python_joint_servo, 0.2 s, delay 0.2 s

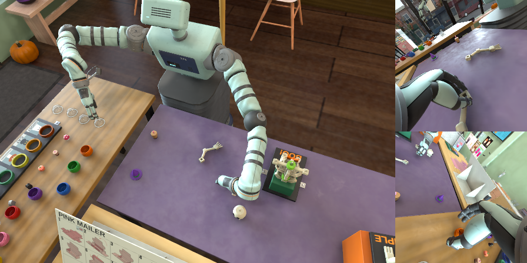R joints 100 85 -63 113 116 -72 39, 546 -200 224, 0 1 -100, 80 60 1, 47, tips 12 10 105, 18 70 106, 4 70 105. L joints 67 58 -26 44 151 -138 -30, 560 400 27, -28 -1 -96, -6 100 1, 14, tips 13 -25 106, 19 -52 105, 3 -52 105. Torso joints 128. Base. Camera 1006 545 1098, -49 -28 -82, -41 91 -7
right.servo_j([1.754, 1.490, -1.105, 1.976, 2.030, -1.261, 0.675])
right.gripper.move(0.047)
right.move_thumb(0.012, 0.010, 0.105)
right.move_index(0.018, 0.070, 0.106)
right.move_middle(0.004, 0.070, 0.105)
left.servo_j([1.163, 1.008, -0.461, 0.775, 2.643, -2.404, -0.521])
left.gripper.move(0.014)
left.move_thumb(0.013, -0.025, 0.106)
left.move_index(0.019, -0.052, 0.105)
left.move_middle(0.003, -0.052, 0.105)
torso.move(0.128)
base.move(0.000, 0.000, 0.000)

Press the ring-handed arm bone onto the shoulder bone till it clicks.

right.servo_j([1.793, 1.292, -1.061, 1.918, 2.063, -1.259, 0.565])
right.gripper.move(0.073)
right.move_thumb(0.012, -0.002, 0.105)
right.move_index(0.018, 0.083, 0.106)
right.move_middle(0.004, 0.083, 0.105)
left.servo_j([1.066, 1.129, -0.401, 1.159, 2.613, -2.125, -0.249])
left.gripper.move(0.000)
left.move_thumb(0.015, -0.050, 0.097)
left.move_index(0.018, -0.038, 0.099)
left.move_middle(0.003, -0.044, 0.102)
